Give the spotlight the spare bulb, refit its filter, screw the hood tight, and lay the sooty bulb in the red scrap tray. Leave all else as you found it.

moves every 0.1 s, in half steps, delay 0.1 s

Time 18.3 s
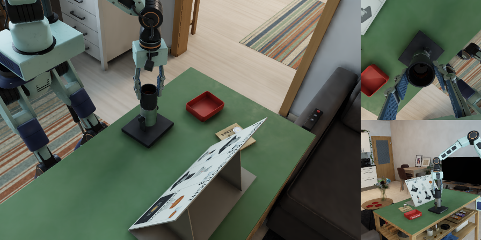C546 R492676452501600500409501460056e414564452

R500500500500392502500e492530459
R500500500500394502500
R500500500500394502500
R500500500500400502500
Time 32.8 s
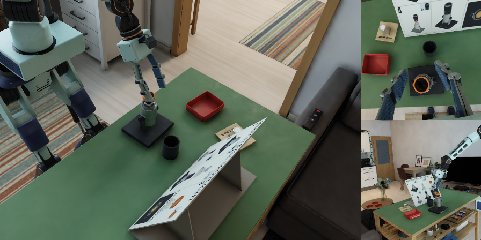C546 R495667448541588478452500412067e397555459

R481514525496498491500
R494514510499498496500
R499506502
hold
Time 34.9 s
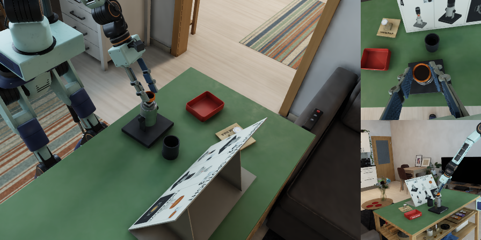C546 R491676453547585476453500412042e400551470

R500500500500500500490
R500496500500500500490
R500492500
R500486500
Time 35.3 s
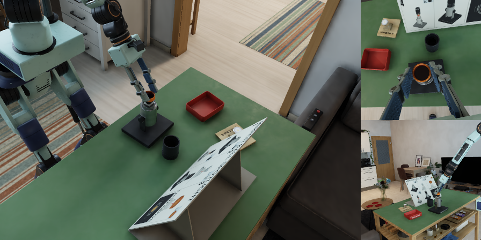C546 R491676453547585476453500412041e400551470

R500480502
R510474518500496500500
R526472539500492500500
R539486561498488500500
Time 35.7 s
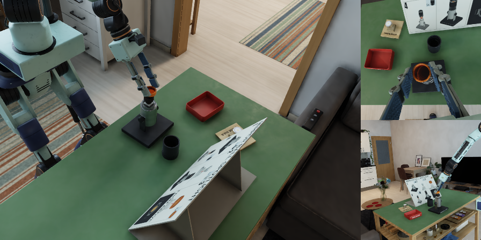C546 R494670457548585477456500410041e398549475

R547506577500486500500
R550526581500486500500
R547544577500486500500
R543562568502484500500e582544454
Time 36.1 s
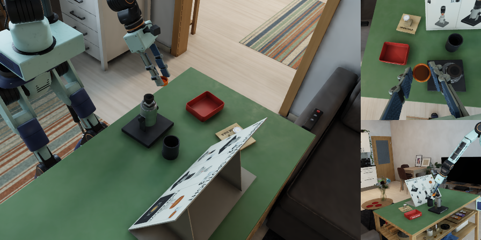C546 R504675474549585481465499406041e410553470

R536574557501484498500e584556447
R527586545501484498500e584566445
R521592536500484500500e579578444
R514594523500486500500e571584442
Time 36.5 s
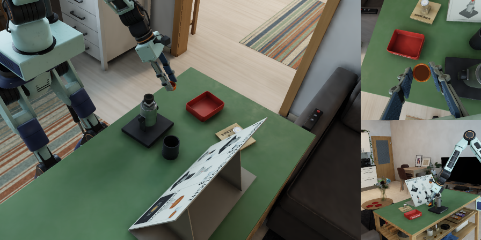C546 R510694485551585487477499403041e429567459

R508594517501486498500
R502580510501488498500
R499564502500490500500
R500542500
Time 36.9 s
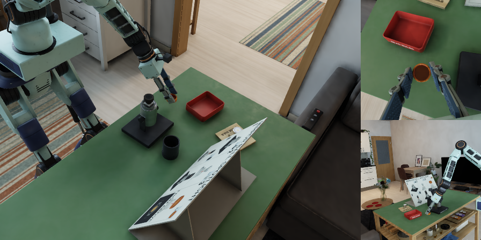C546 R511710487552585492485500401041e438581451

R500526498
R498516499
R498512500
hold
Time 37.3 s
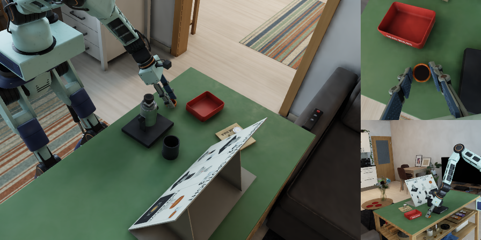C546 R511716487552585492486500401041e441588447

hold
R500504500500500500519
hold
hold
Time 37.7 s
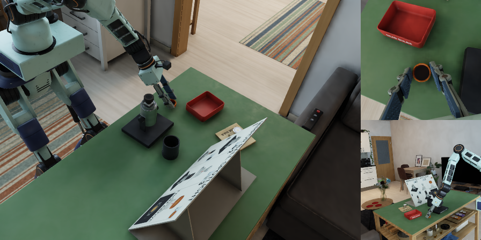C546 R511716487553585492486500401054e442589447

hold
hold
hold
R500492500
R500480498
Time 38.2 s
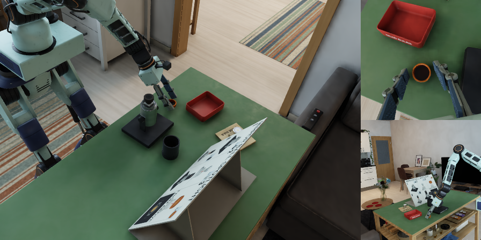C546 R511716487553585492486500401060e442589447

R500454498500502500500
R497428497500504500500e459432528
R493406489500506500500e442412540
R490398482500508502500e427402556
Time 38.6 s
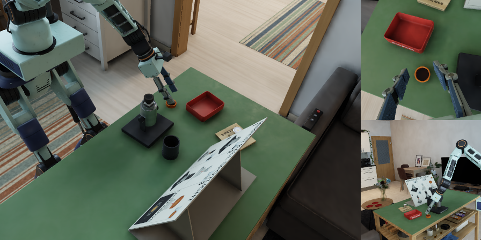C546 R511704486553585491484500401060e436579451

R485398471500508502500e417402567
R479400464500508500500e410410572
R472406451500508500500e404424574
R466416442500508500497e406442563
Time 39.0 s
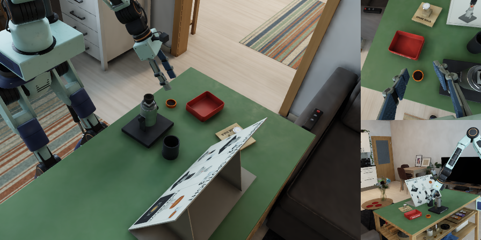C546 R506679478552585488478500403060e413555468

R459430431500508500497
R456446424500508502497e422474527
R452468419500506502500e436488507
R452488419500506500500e446498482
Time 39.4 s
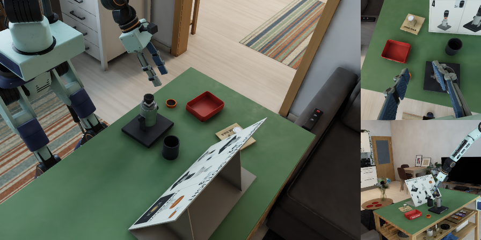C546 R498667464551585486473500404057e399549475

R463508437500506500500e474502477
R479522464e502502491
R493520487
R497508495
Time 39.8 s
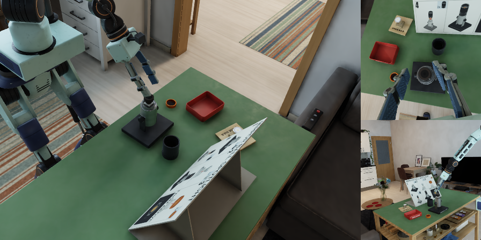C546 R491670453551585484470500405057e393549472

hold
hold
R500512498
R500524498500502500496
